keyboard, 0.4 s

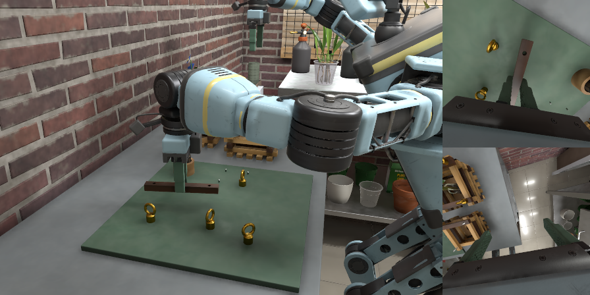R 125 146 1373, 0 100 0, 29 0 96, 110. L -86 365 716, 0 100 0, 8 0 100, 17. Base. Camera 433, 0 36 93, 100 0 0

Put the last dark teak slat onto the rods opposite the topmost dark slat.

L> d67 r48 w68 q17 x17
